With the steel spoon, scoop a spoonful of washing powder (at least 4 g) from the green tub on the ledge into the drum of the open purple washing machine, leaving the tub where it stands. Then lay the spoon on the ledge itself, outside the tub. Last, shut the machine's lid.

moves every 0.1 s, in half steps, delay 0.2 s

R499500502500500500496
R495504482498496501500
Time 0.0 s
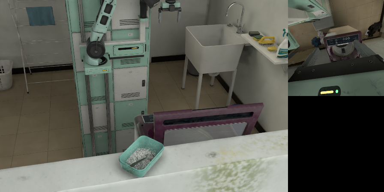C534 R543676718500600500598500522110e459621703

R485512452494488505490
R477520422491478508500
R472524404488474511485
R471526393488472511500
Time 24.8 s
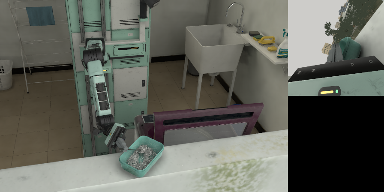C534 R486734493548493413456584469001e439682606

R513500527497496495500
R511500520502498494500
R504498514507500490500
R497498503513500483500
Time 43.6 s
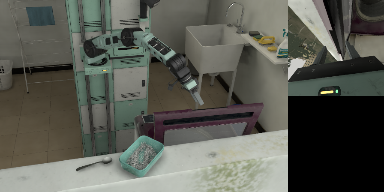C534 R574718557554581477484537591060e488668637

R502542492
R498530508501502498500
R493514529502502499500
R490498553504500501500
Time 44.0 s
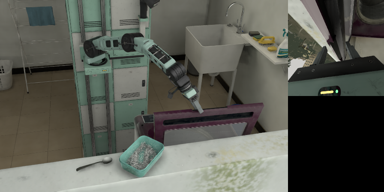C534 R574728554555581477484537591060e489672635

R488494569507500504500
R486496581509500505495e497438551
R485498592508502507500
R485502600506502508494
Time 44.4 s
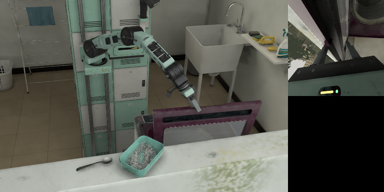C534 R572728565554582479484534593060e487660643

R484508604503502509500
R484518604495502509494
R482530603485504510500
R483540599477504508494
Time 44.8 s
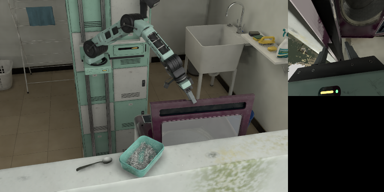C534 R569730584549585481485530594048e486647656

R485546594473504507500
R487540571477504506495e525490585
R493520538e526504560
Re521508535
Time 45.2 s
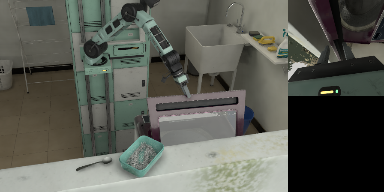C534 R566738604544583466485544588037e489641674

Re517510526
R499496498e519512527
Re521514529
R499500502498500499500e521516533
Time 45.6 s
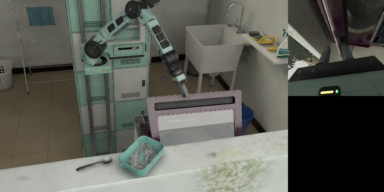C534 R565740607543583464485546588037e493643681

R495520525489502501500e519512543
R489546557480504504500
R487566580475506505500
R487572580474506505500
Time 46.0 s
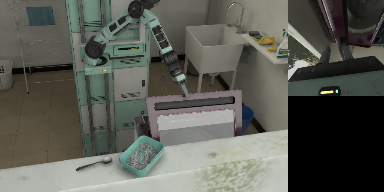C534 R565741608543582461486548586037e496645686

R488576569474506505500
R489580566475506505500e535542536
R489586559476508503500e538548520
R489588551479508502500e541556504
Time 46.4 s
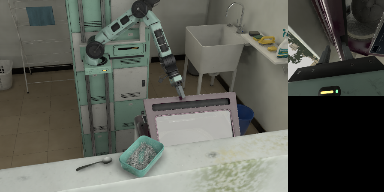C534 R562758625538574444487564576037e502651698

R490594547479508502500e547574512
R492596541480508504500
R495598538480506504500
R495598530482506503500
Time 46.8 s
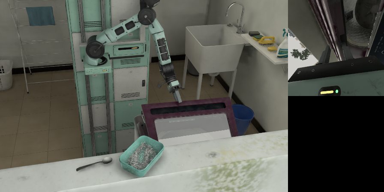C534 R560777635533565431490575565037e511666702

R495598524483508501500
R497592518485508502500
R497576512489506503500
R498558508493506502500
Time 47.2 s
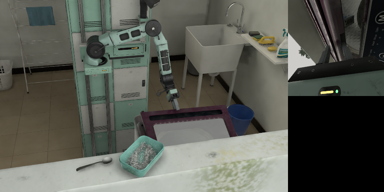C534 R559797641527556422491583556037e519689709

R498538506498504501500
R498524506499502502500
R500512506
R500508508
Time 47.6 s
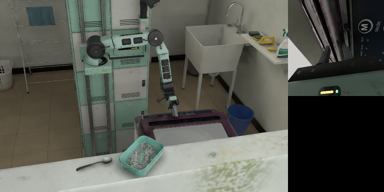C534 R559809642523553418491585552037e521699709

R500504508
R497502512
R497496518
R494492527500500500506
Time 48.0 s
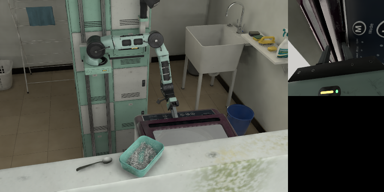C534 R559811643523553418491585552038e521701709

R493476529e493474525
R494458527500500500528
R496432520
R497414510500500500540
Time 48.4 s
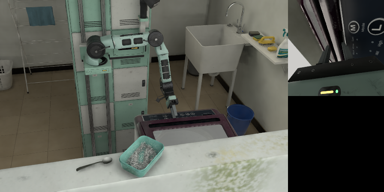C534 R558808648523553418491585552037e520696714

R498398499500500500523
R499396498500502500520
R499402496e470416497
R501414496
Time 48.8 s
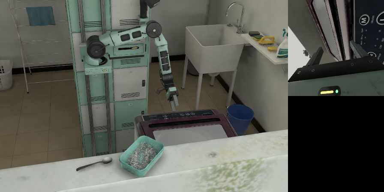C534 R558790650523553418491585552102e515677713

R501444498
R498478499
hold
hold
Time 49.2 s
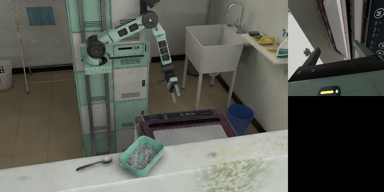C534 R558776649523553418491585553105e511667712

hold
R499498502
hold
hold
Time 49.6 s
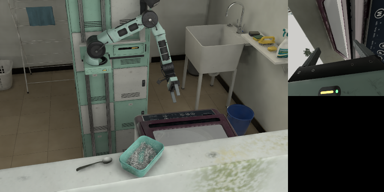C534 R558776649522553418491585552105e511668712

hold
hold
hold
hold
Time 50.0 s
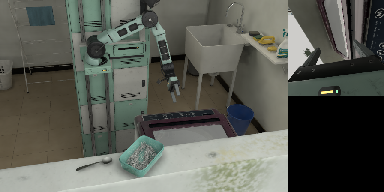C534 R558775649522553418491585552105e511668712

done
